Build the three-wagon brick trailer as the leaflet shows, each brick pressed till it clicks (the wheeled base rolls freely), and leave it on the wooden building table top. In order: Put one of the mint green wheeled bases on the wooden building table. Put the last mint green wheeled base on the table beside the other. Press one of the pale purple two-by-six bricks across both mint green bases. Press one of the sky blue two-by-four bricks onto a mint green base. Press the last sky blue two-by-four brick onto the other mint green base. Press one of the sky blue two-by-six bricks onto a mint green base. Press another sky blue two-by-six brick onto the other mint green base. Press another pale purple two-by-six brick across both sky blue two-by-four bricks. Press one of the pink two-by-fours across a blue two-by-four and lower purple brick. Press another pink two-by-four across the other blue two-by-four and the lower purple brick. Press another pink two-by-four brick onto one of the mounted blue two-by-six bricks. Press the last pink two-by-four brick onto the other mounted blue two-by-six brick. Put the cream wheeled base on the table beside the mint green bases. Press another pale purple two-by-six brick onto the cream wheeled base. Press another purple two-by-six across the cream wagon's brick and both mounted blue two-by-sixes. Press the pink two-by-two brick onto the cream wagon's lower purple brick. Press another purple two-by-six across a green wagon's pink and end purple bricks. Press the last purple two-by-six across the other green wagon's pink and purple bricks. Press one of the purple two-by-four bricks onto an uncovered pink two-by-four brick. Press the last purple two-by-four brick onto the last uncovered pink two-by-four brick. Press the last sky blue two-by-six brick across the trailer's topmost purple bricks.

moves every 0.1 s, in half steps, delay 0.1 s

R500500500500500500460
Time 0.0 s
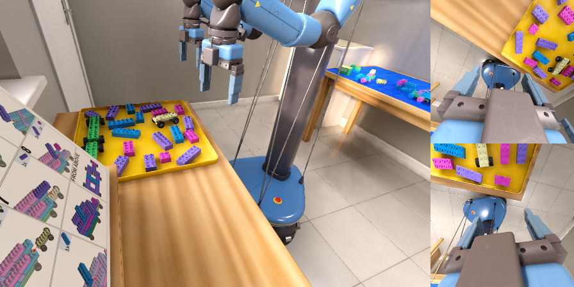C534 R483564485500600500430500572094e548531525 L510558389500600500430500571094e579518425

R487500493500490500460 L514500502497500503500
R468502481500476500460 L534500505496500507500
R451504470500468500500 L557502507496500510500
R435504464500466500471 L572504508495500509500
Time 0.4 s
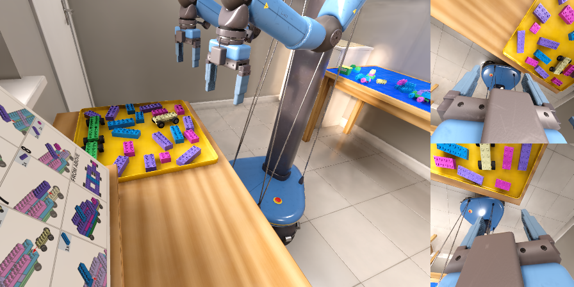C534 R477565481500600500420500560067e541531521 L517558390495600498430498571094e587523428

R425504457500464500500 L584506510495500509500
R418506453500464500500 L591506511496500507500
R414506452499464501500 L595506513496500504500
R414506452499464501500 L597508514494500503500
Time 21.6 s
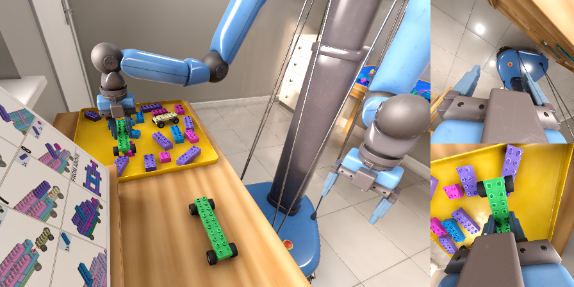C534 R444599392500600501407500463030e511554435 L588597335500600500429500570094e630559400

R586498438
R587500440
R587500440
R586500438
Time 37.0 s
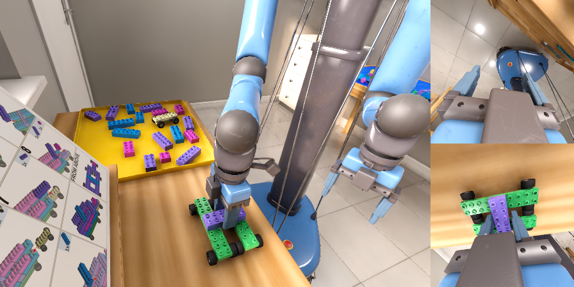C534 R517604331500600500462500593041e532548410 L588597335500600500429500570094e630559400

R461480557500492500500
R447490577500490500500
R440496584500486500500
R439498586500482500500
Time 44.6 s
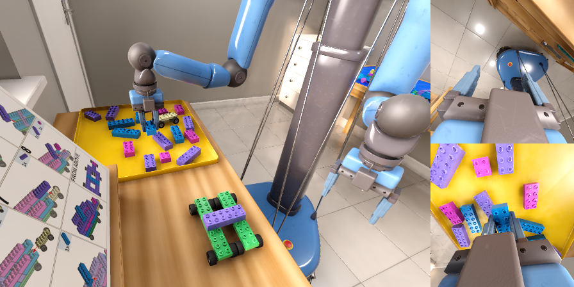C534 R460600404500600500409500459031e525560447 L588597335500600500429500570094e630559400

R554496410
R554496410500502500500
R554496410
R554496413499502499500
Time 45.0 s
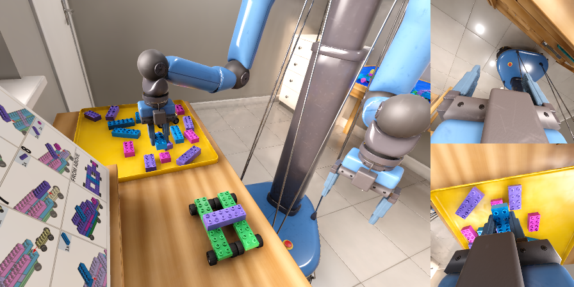C534 R473600384499600501408500460031e526559442 L588597335500600500429500570094e630559400

R554498413
R554498410
R554498410
R553498412
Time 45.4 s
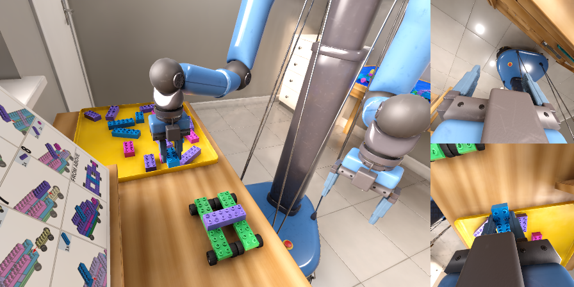C534 R483599367500600501408500461030e526557433 L588597335500600500429500570094e630559400

R553496412499502499500
R554496413
R554498413
R556500412
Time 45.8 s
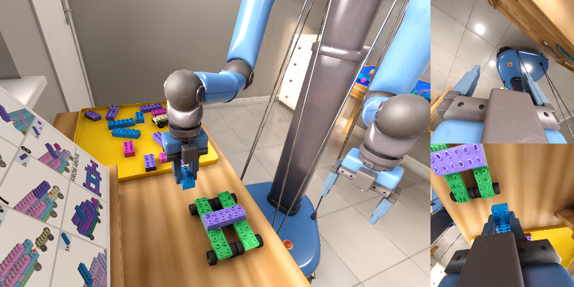C534 R495599347500600501408500462030e526552420 L588597335500600500429500570094e630559400

R556500412
R553500415499502501500
R550500417
R543502427
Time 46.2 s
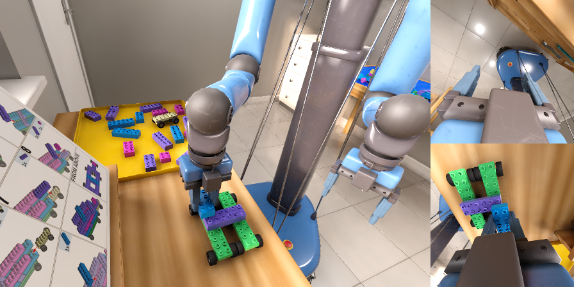C534 R507599328499600501407500462030e528544405 L588597335500600500429500570094e630559400

R536504440499500499500
R529504453
R521504464
R510504481
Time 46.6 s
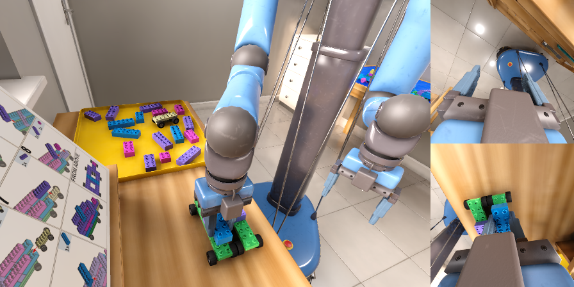C534 R514601316500600500407500462030e529536395 L588597335500600500429500570094e630559400

hold
hold
hold
hold
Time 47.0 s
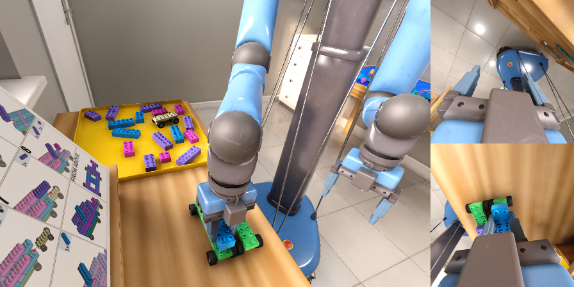C534 R514601316500600500407500462030e529536395 L588597335500600500429500570094e630559400

hold
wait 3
R503512500
R503526500
R501526501
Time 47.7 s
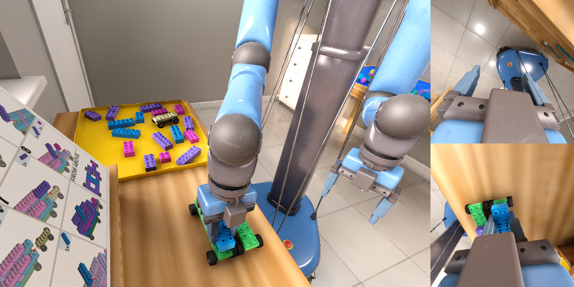C534 R515604316500600500407500462030e529535394 L588597335500600500429500570094e630559400

R500518503
R499512504
R499510501
R499508499
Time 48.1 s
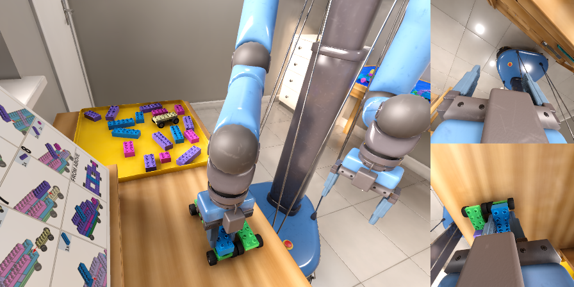C534 R515608317500600500407500462030e529535394 L588597335500600500429500570094e630559400

R499506499
R500512503
R500520506503500500500
R500530511
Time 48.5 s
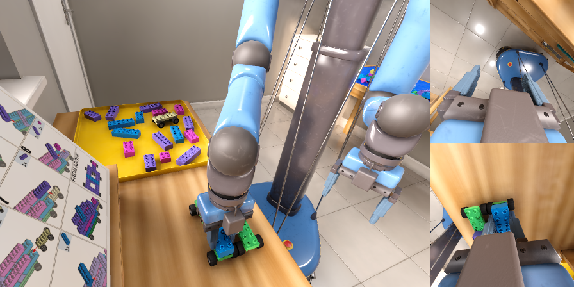C534 R515608317500600500407500462030e529534393 L589597335500600500429500570094e630559400

R500536514
R502532513504500499500
hold
hold
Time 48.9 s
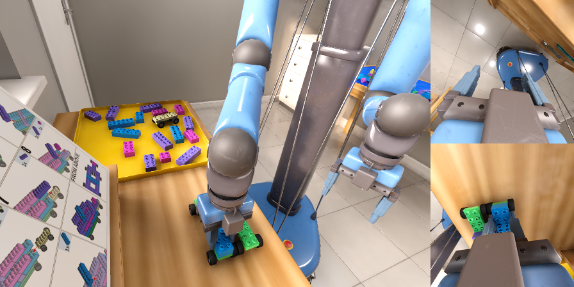C534 R515608317500600500407500462030e529534393 L589597336500600500429500570094e630559400

hold
hold
R502534513
R502526510
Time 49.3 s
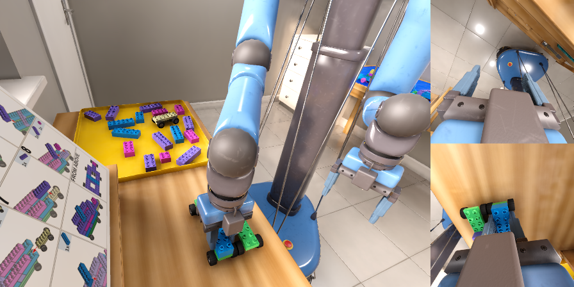C534 R515608317500600500407500462030e529534393 L589597336500600500429500570094e630559400

R500510503501500499500
R500500500500500500510
R500498500
R500498500
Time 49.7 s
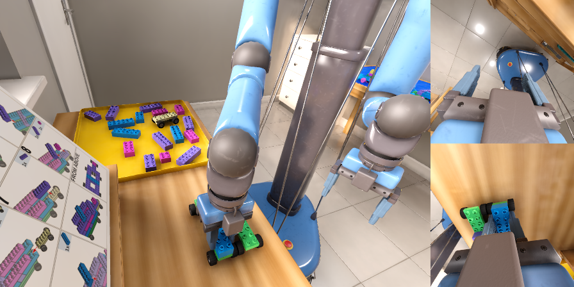C534 R515608317500600500407500462031e529536394 L588597335500600500429500570094e630559400

hold
hold
hold
R500490500
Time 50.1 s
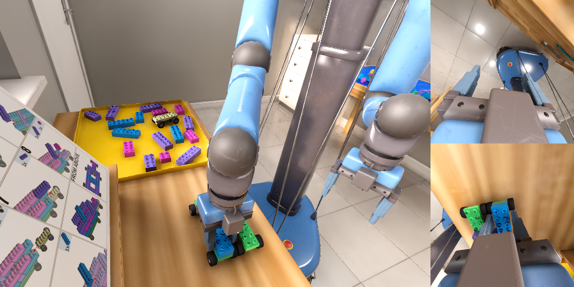C534 R515608317500600500407500462040e529535394 L588597335500600500429500570094e630559400

R500470500
R493460513500500500512
R476466541
R461476568
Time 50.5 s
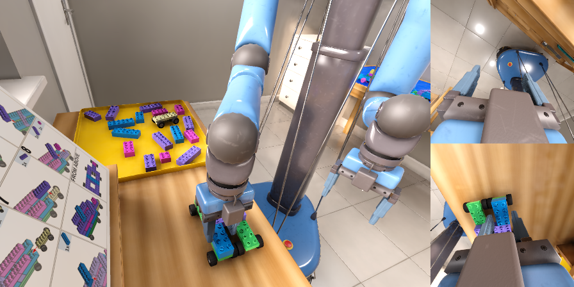C534 R511600323500600500407500462041e529540399 L588597335500600500429500570094e630559400

R452484584
R447492591
R446496593503502500500
R446498593
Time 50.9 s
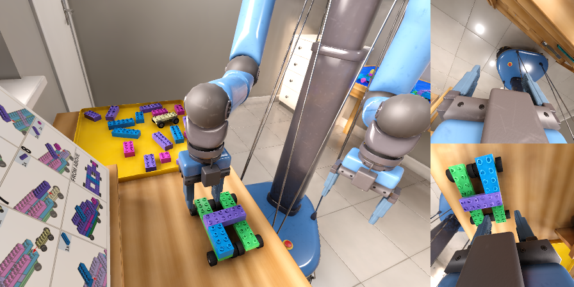C534 R500598342500600500407500463052e527550415 L588597335500600500429500570094e630559400

R447500591500502500500
R447500591
R446500593
R446502593
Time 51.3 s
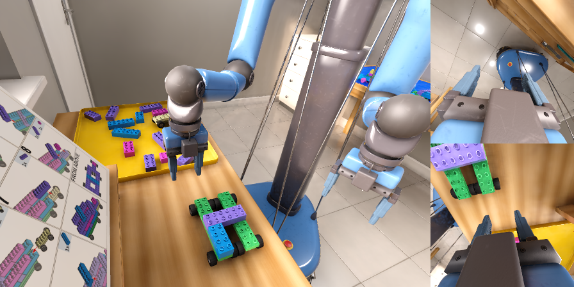C534 R489598360500600499407500464052e526556429 L588597335500600500429500570094e630559400

R447504591501502501500
R447504591
R446502590503502500500
R446502590
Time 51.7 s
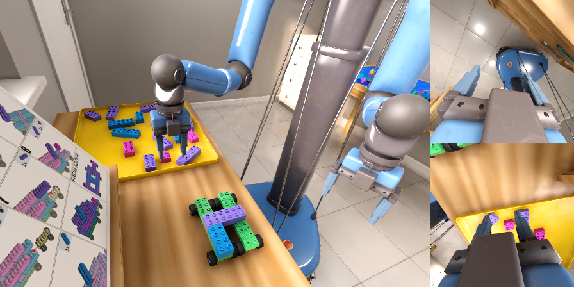C534 R477598380500600500406500465052e527559440 L588597335500600500429500570094e630559400

R447504591501502501500
R447506591
R447506591501502501500
R449506590
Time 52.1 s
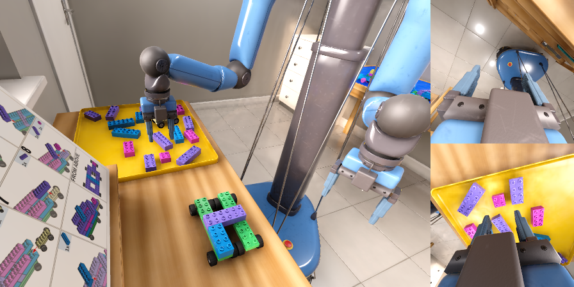C534 R464600403500600500406500466052e528560447 L588597335500600500429500570094e630559400

R447506588500502500500
R446506590
R446506590501502501500
R446508590
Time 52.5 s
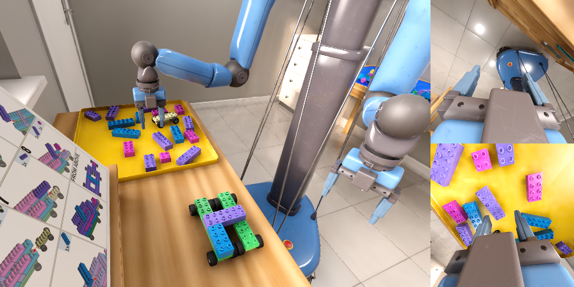C534 R453601423500600499405500467052e526560451 L588597335500600500429500570094e630559400

R446508590
R446508590
R446510590503502500500
R450510583
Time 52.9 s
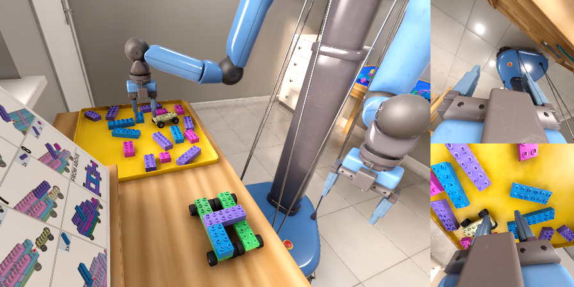C534 R441603443501600500405500468052e520559453 L588597335500600500429500570094e630559400

R457510570
R465510556
R472510543
R483508528
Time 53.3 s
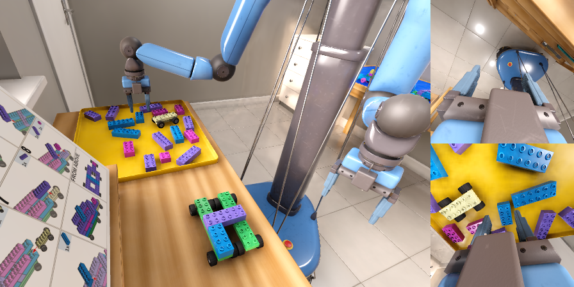C534 R435605454501600500405501468052e513557456 L588597335500600500429500570094e630559400

R493504513
hold
R500500500
hold
hold
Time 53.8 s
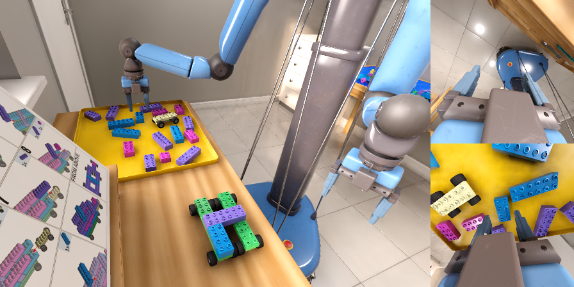C534 R434606455500600500405500468052e513557456 L588597335500600500429500570094e630559400

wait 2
R500512494
R498524490499498501500
R499532493
R500534497
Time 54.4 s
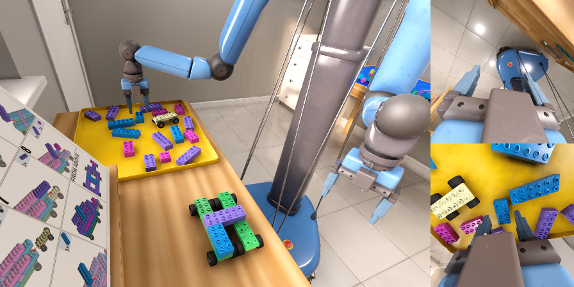C534 R433610454500600500405500467052e513557456 L588597335500600500429500570094e630559400

R500528500
R500520500500500500500
hold
R500502500
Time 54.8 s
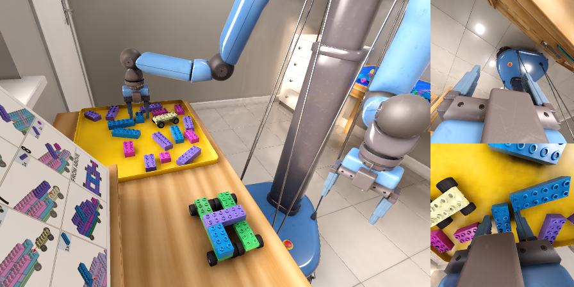C534 R433615454500600500405500467052e513557456 L588597335500600500429500570094e630559400

R500500500500500500460
R501500501500500500460
R500498500500500500460
hold
R500500500500500500460
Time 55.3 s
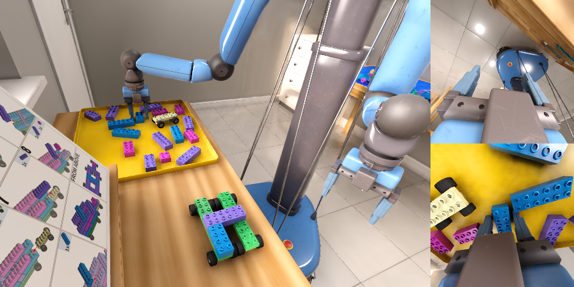C534 R433615454500600500405500467033e513557456 L588597335500600500429500570094e630559400

hold
hold
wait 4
R500482500
R500466500
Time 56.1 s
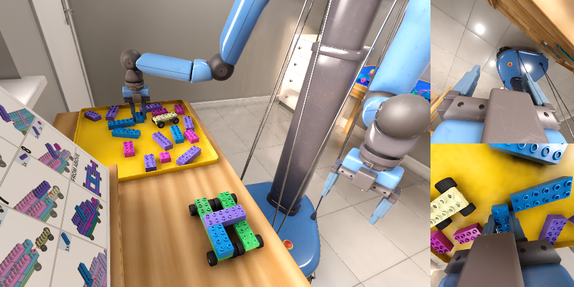C534 R433614454500600500405500467031e513557456 L588597335500600500429500570094e630559400

R500460500
R504460496
R521468470
R542480443
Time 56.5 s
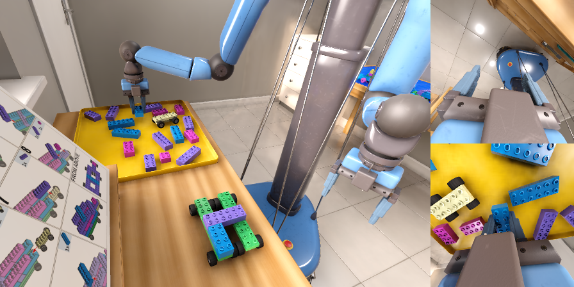C534 R434606453500600500405500467031e515558455 L588597335500600500429500570094e630559400

R554486427
R560488419
R563490416
R564492414
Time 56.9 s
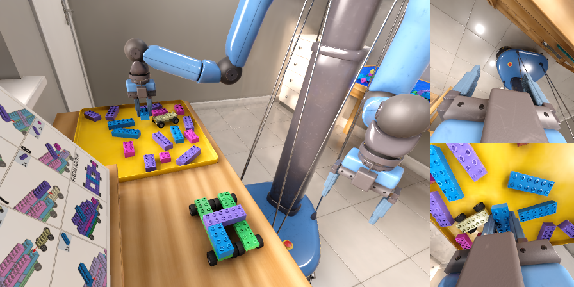C534 R446603436499600500405500467031e524560453 L588597335500600500429500570094e630559400

R563492416499498499500
R561494414
R563494413
R563494413
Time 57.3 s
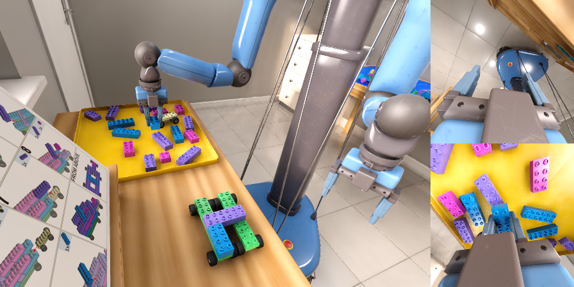C534 R460601417500600500406500466030e531561451 L588597335500600500429500570094e630559400

R563496416499498499500
R563496416
R563496413
R563496413499498499500
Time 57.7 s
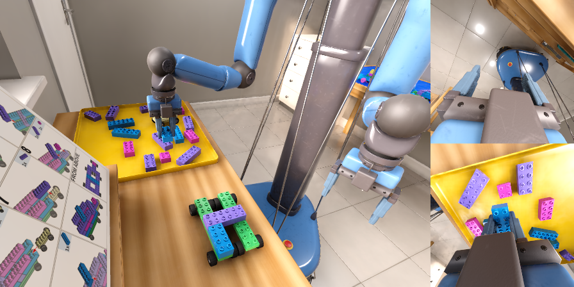C534 R474600398500600500406500466030e532561449 L588597335500600500429500570094e630559400

R563496413
R561496414
R561496414
R563498413499498499500
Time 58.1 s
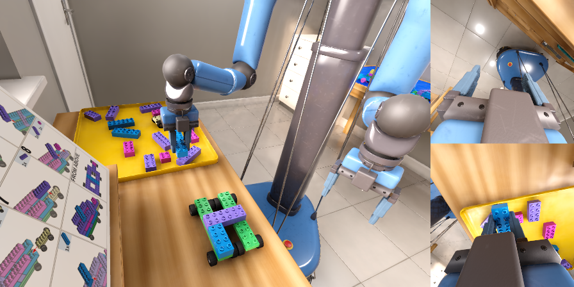C534 R488599379500600501406500465030e532560442 L588597335500600500429500570094e630559400

R563498413
R561496412
R561498412499498499500
R563498413
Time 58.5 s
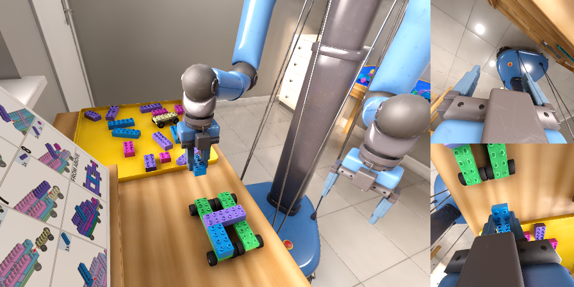C534 R504599357500600500407500463030e531557430 L588597335500600500429500570094e630559400

R563498413
R563498413
R561500414500498500500
R558502417
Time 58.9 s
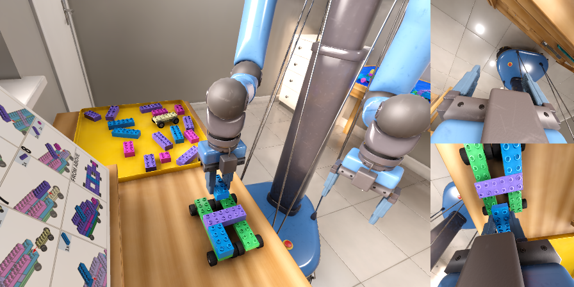C534 R516599341500600501407500463030e533551415 L588597335500600500429500570094e630559400

R551502427
R545502440
R533504454
R525506466
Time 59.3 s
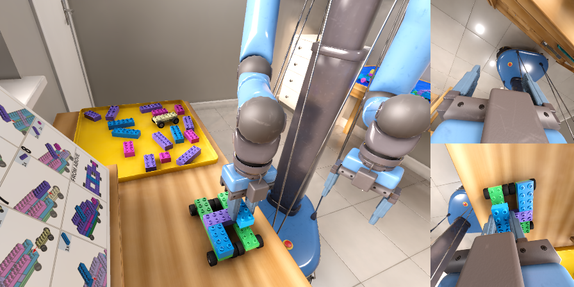C534 R527600326500600501407500462030e536544404 L588597335500600500429500570094e630559400

R513504481
hold
R499500499
hold
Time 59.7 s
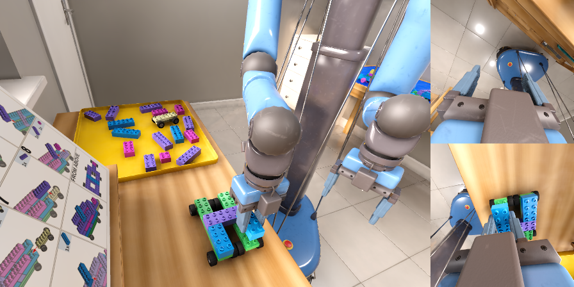C534 R530601322500600500407500462030e536543402 L588597335500600500429500570094e630559400

hold
hold
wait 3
R500514500
R501526501
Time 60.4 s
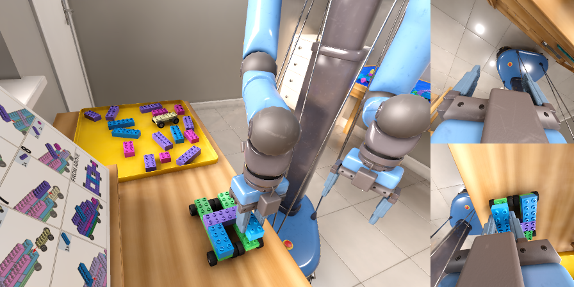C534 R530601322500600500407500462030e536542401 L588597335500600500429500570094e630559400

R500524503
R499518504
R499514504
R499510501
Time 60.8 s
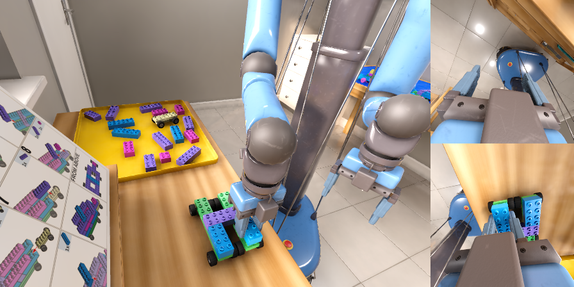C534 R530606323500600501407500462030e536543402 L588597335500600500429500570094e630559400

R499508499
R499506499
R500512503
R500520506
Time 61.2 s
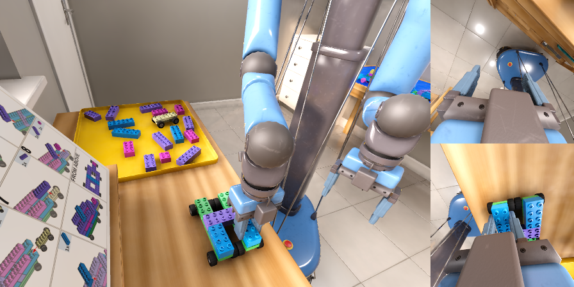C534 R530608322500600500407500462030e536543402 L588597335500600500429500570094e630559400

R502528510503500500500
R502536513
R500534511504500499500
hold
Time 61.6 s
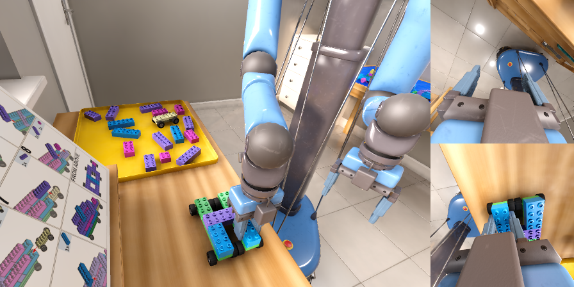C534 R529608323500600500407500462030e536542402 L588597335500600500429500570094e630559400

R502532510
hold
hold
hold
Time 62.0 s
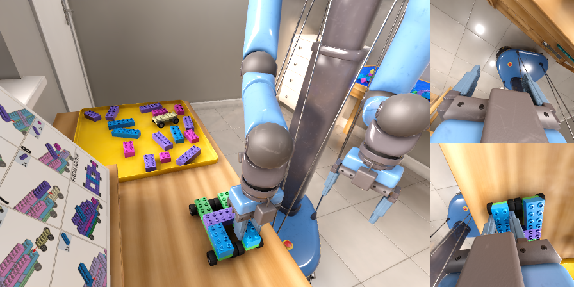C534 R529608323500600500407500462030e536543402 L589597336500600500429500570094e630559400

R500516506503500500500
R500502500501500499510
R501498499
R501498499500500500500
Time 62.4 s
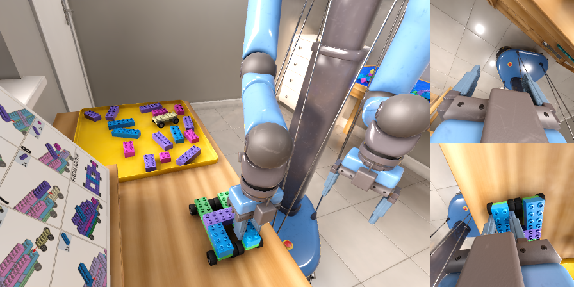C534 R529608323500600500407500462030e536543402 L588597335500600500429500570094e630559400

hold
R501496501
R500478500
R496462504
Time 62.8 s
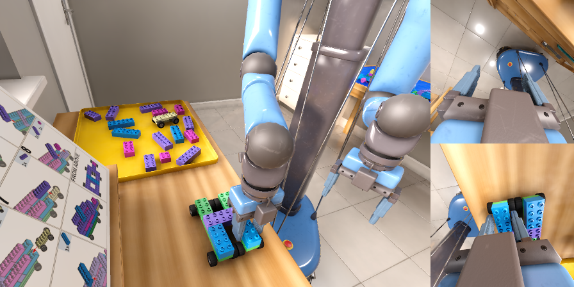C534 R530607323500600500407500462040e536543402 L588597335500600500429500570094e630559400

R483466531
R468480561
R457490584
R452494593
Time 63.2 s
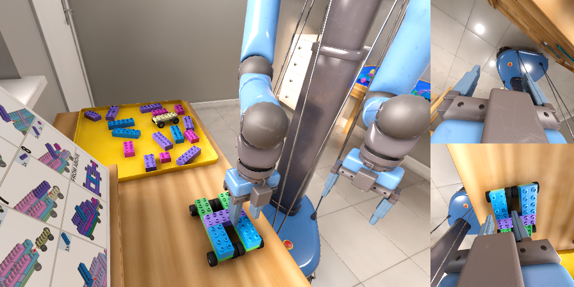C534 R525601331500600500407500462040e535550413 L588597335500600500429500570094e630559400

R450498594
R450500594501502501500
R452502595
R450502594
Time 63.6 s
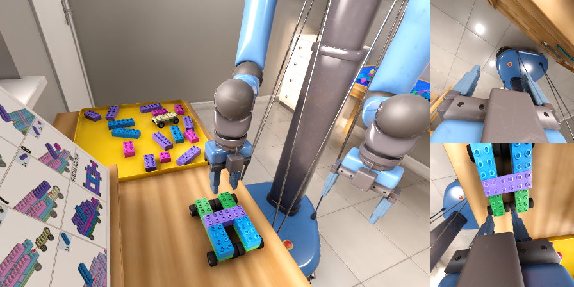C534 R514600352500600499407499463040e534557431 L588597335500600500429500570094e630559400

R449502595503502500500
R449504595
R452504595500502500500
R452504595
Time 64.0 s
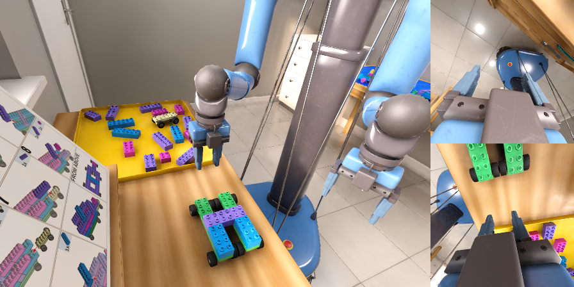C534 R502600376500600499407500464040e536561446 L588597335500600500429500570094e630559400

R450506594501502501500
R450506594
R450506594
R450508594501502501500
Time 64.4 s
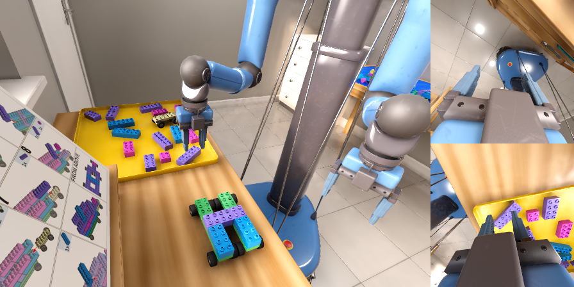C534 R492601394500600499406500465040e541562456 L588597335500600500429500570094e630559400

R450510591
R452510590
R459510580
R465510567501502501500
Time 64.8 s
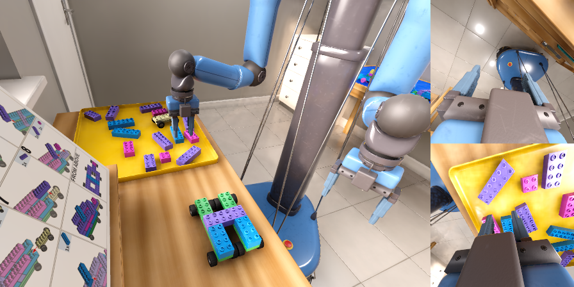C534 R482603414500600499406500466040e545561460 L588597335500600500429500570094e630559400

R472512551
R481512537
R489508520
hold
